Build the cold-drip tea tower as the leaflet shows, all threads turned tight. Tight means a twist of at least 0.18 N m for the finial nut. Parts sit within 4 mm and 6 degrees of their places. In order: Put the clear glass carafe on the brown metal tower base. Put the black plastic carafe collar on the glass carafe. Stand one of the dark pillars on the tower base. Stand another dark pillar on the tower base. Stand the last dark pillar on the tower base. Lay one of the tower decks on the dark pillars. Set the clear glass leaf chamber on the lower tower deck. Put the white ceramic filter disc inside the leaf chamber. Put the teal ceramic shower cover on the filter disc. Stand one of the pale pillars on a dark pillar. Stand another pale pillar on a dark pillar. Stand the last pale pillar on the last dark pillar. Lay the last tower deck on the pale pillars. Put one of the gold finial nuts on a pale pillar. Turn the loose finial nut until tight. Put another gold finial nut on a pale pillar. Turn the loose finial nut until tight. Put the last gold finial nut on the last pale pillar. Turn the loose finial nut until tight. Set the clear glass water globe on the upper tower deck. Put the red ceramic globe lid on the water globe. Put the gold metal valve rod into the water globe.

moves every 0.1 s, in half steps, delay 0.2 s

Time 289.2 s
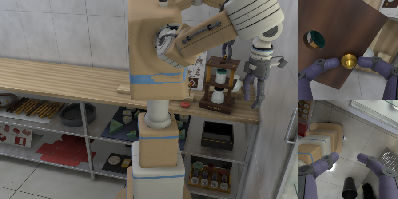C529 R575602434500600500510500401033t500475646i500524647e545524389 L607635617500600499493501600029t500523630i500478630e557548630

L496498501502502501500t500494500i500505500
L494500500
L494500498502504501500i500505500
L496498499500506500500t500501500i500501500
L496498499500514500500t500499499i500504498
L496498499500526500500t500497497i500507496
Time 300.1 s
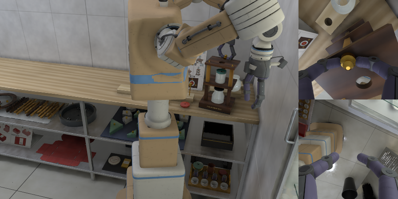C529 R575602434500600500510500401033t500475646i500524647e545524389 L606636617500600500553500415024t500521630i500480631e557544630

Lt500505500i500494500
Lt500500499i500498500
Lt500499500
Lt500499500
hold
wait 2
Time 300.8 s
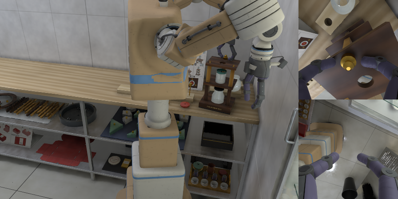C529 R575602434500600500510500401033t500475646i500524647e545524389 L606636617501600500553500415041t500529630i500472631e557544629

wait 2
L496492501
L496476501
L496458499
L498444499
L496440499
L498448499
L496462499
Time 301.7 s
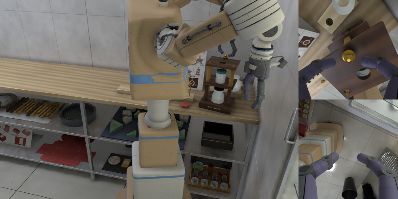C529 R575602434500600500510500401033t500475646i500524647e545523389 L606627618501600500553499415041t500529630i500472631e555539629

L496480499
hold
hold
L498498501
hold
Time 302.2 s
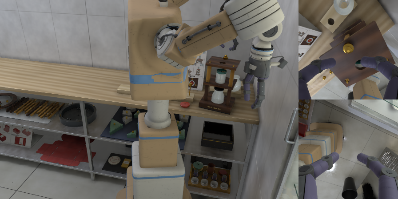C529 R575602434500600500510500401033t500475646i500524647e545524389 L606621617501600500553499415041t500529630i500472631e554537629

B499500502
B496499512
B490498529
B483496546
B479495557
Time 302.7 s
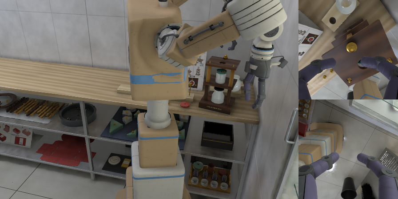C529 R577602436500600500514500401033t500475646i500524647e548524390 L601621621500600500556500417041t500529630i500472631e548537630

B479494559
B482495550
B487497537
B494499518
B496502515
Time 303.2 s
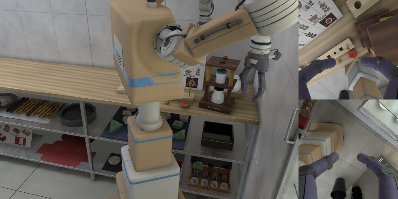C529 R579601447500600500532500405033t500475646i500524647e560523397 L569621633501600500570499428041t500529630i500472631e517537633

B494506526
B490509544
B487511555
B486511557
B487510552
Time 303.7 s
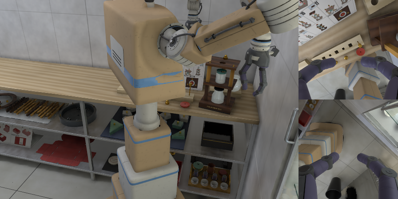C529 R581602460500600500543500410033t500475646i500524647e568523407 L549621643500600500578500437041t500529630i500472631e496537637

B491508538
B495504519
hold
hold
hold
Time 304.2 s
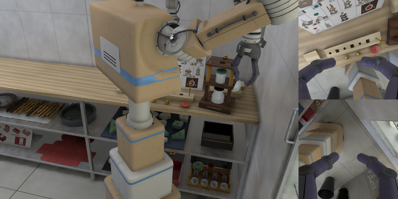C529 R581601472500600500553500415033t500475646i500524647e574524419 L528621651501600500585499447041t500529630i500472631e478537638

hold
hold
hold
hold
hold
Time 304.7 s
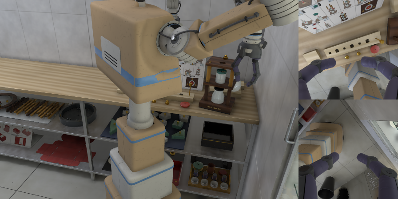C529 R581601472500600500553500415033t500475646i500524647e574524418 L529621651501600500585500447041t500529630i500472631e477537638

L496522483
L493548466
L490570451500498500500
L488584444
L488590441
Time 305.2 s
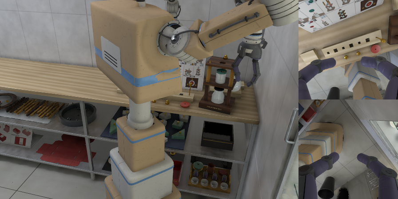C529 R581602472500600500553500415033t500475646i500524647e574524418 L528630645500600500585500447041t500529630i500472631e477541640

L490590440499498499500
L490590440
L488590438500498500500
L488590438
L488588441501498499500
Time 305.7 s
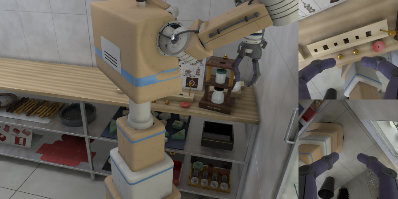C529 R581602472500600500553500415033t500475646i500524647e574524418 L526655629500600500586500448041t500529630i500472631e482555640

L488590441500498497500e526574486
L488590441499498499500
L490584445
L490578448500498500500
L491560459
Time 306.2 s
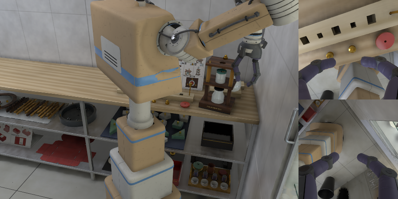C529 R581602472500600500553500415033t500475646i500524647e574523418 L523678614499600500586500450041t500529630i500472631e489572636

L494540473
L496518486
L497504495
hold
hold
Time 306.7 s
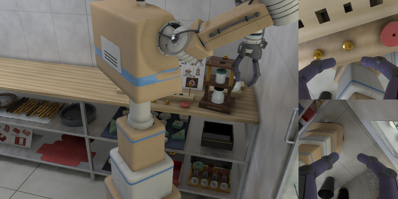C529 R581602472500600500553500415033t500475646i500524647e574523418 L522688608499600500587501450041t500529630i500472631e492580632

hold
hold
L497496503
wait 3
L497524500t500497499i500504499
L497552500t500491496i500514494
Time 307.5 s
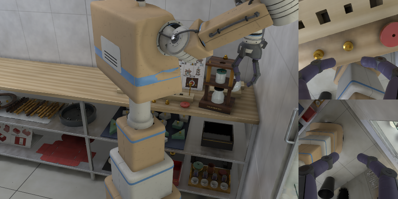C529 R581602472500600500553500415033t500475646i500524647e574523418 L522688608500600500587500450041t500529630i500472631e492580632

L499566499500498497500t500496499i500505498
L499564499t500490497i500515494
L497554500t500502502i500495503
L497542500t500503502
L497524500
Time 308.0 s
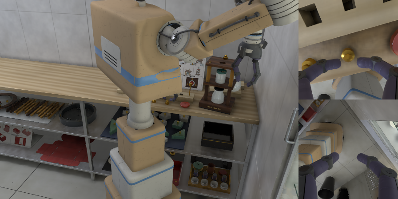C529 R581602472500600500553500415033t500475646i500524647e574523418 L522703608500600500587500451019t500520627i500484626e493590627

hold
hold
hold
Lt500492500i500505500
Lt500493500
Lt500494500
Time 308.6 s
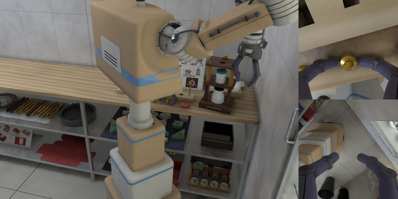C529 R581602472500600500553500415033t500475646i500524647e574523418 L522707608501600500587500451031t500524630i500476630e493593626

Li500505500
Lt500502499i500502499
Lt500500498i500505498
Lt500497497i500507496
Li500506497
L499484499500498500500t500495499i500507498
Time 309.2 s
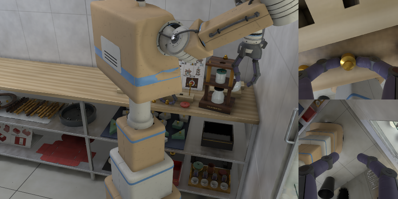C529 R581602472500600500553500415033t500475646i500524647e574523418 L522707608501600500587499451023t500520629i500481630e493593626

L500460500500492500500t500495499
L500444503500478500500
L503442505500460500500t500495498i500508497
L506446508500442500500
L510446509499428501500
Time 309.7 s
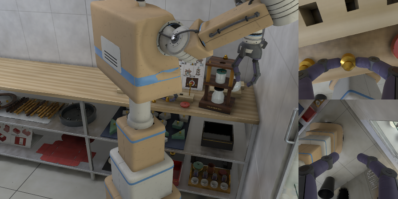C529 R581602472500600500553500415033t500475646i500524647e574523418 L523699609501600500592499461021t500519629i500482630e491587630

L510448509499420501500
L511446512500414500500
L509444511500412500500
L511442512499410501500
L511444512499410501500
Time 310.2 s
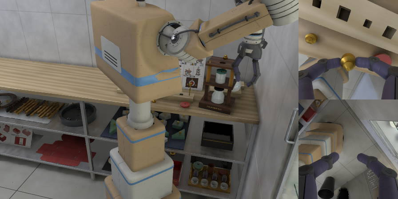C529 R581602472500600500553500415033t500475646i500524647e574523418 L526685612501600500596499528021t500519630i500482630e487583634

L512444511500412500500
L510444509500412500500e506474505
L511444512499412501500e509464505
L511444512499412501500e513456504
L512442511500412500500e510450504
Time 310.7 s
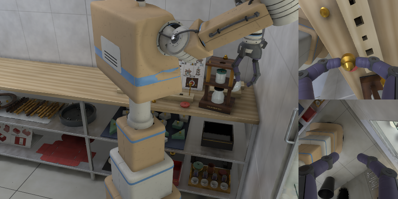C529 R581602472500600500553500415033t500475646i500524647e574524418 L529671615501600500546500589021t500519630i500482630e487577637

L510444509500412500500e513450501
L509442511499408501500e511446499
L511442512499410501500e511440497
Re501500501 L512442511500412500500e511440494
L512442511500410500500e511442491
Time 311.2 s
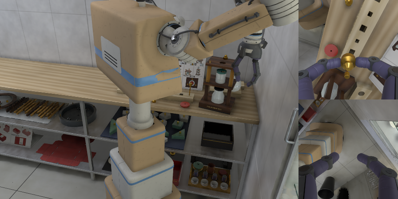C529 R581602472500600500553500415033t500475646i500524647e574523418 L532657618500600500468500595021t500519630i500482630e488563637

L509444511499410501500e508452491
L511444512499412501500e505458491
L511444512500410500500e504456490
L511442512500410500500e504460490
L509444511500412500500e506462487
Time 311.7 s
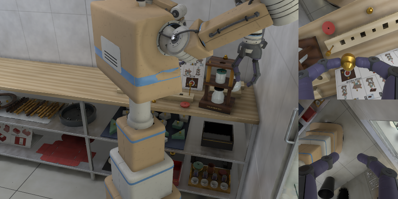C529 R581602472500600500553500415033t500475646i500524647e574524418 L536642621500600500410500543021t500519630i500482630e489549636

L509444511500414500500e505460486
L509448511500418500500e506462484
L509456508499430501500e506472487
L506466505500448500500
L500478503500470500500
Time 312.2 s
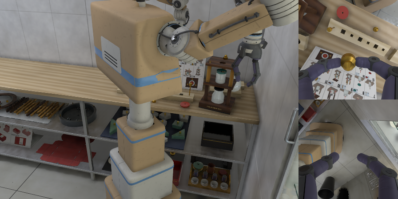C529 R581602472500600500553500415033t500475646i500524647e574523418 L539629624500600500405500468021t500519630i500482630e489540633

L499488501500486500500
L497496500
hold
hold
hold
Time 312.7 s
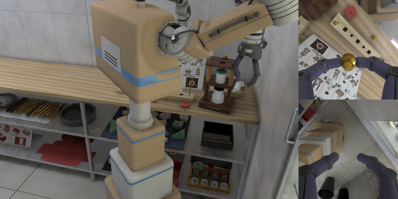C529 R581602472500600500553500415033t500475646i500524647e574523418 L540625625500600500413500450021t500519630i500482630e489539633

hold
L496498499
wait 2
L497498497
hold
B500500499
B503498490
B509493473
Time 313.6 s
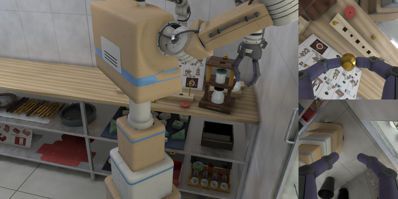C529 R581602472500600500553500415033t500475646i500524647e574523418 L540626624500600500413500450021t500519630i500482630e489539633

B515489456
B518486443
B519485438
B519485442
B516488451
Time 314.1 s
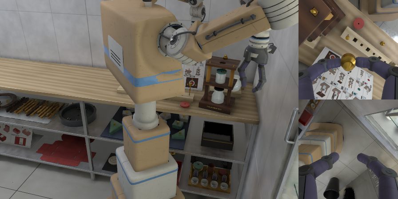C529 R583602455500600500539500408033t500475646i500524647e567523404 L567626613499600499407499464021t500519630i500482630e517539629

B510492469
hold
Lt500495499i500509496
hold
hold
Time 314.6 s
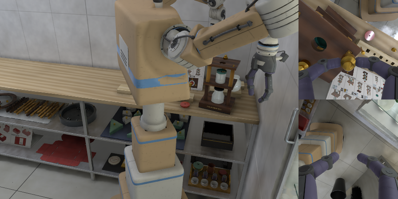C529 R582602444500600501529500404033t500475646i500524647e562523395 L581625603500600500404500474020t500519630i500482630e534539624

hold
L501498498
hold
hold
hold
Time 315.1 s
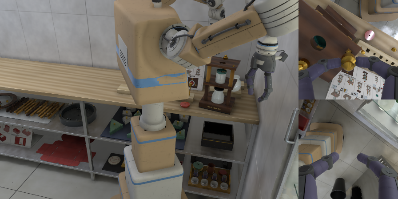C529 R583602445500600500529500404033t500475646i500524647e562523395 L581626603500600500404500474021t500519631i500482630e534539624

hold
L497510505499500502500
L496522507496500503500
L497528505
L496524503
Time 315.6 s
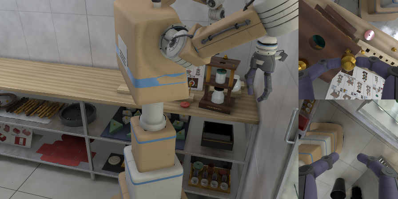C529 R583602445500600500530500404033t500475646i500524647e562523395 L581628604499600499404498474021t500519631i500482630e535541624

L497514501
L496504500
hold
hold
hold
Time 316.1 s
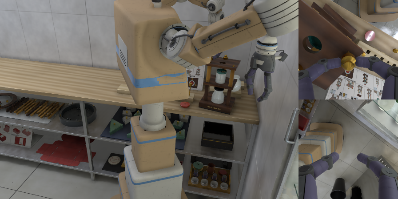C529 R583602445500600500530500404033t500475646i500524647e562523395 L581632604498600498404498474021t500519631i500482630e535543625

hold
L498496499
hold
L498496499
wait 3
L496502500
L496506500502500501500
L496510500
L497510501
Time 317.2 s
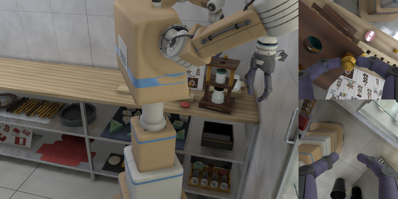C529 R583602445500600500530500404033t500475646i500524647e562523395 L581632604498600498404498474021t500519631i500482630e535543624

L497510501
L497508501
L496508500
L496510500
L496512500
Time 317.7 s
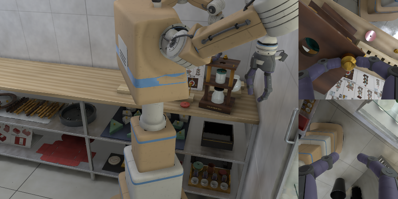C529 R583602445500600500530500404033t500475646i500524647e562523395 L581635604498600499404498474020t500519630i500482630e536545624

L497494501i500507497
hold
L497494501
hold
hold
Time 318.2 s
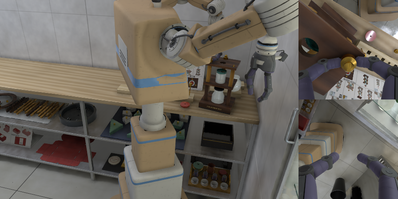C529 R583602445500600500530500404033t500475646i500524647e562523395 L581635604498600499404498474020t500519631i500482630e536545624

hold
L496496500500546500500
L496498500500594500500t500494496
L496498500500614500500e507484486
L498498499500616500500
L497498501500620500500
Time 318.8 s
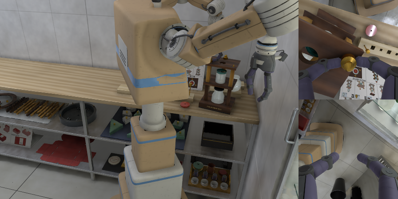C529 R583602445500600500530500404033t500475646i500524647e562523395 L581635604498600500401498515020t500519631i500482630e537543623

L496498500500618500500
L496496500500618500500e502498496
L497496501500620500500
L497498501500618500500e502504501
L497498501500618500500
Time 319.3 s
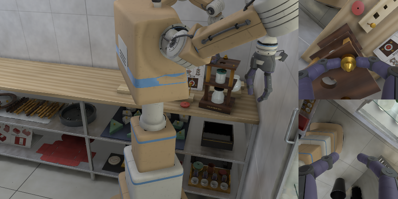C529 R583602445500600500530500404033t500475646i500524647e562523395 L581636604499600502465498594020t500519630i500482630e537541622

L497498501500616500500e498504504
L497496501501616498500
L497498501501616498500e497504505
L497498501500620500500
L497498501500616500500e499502502
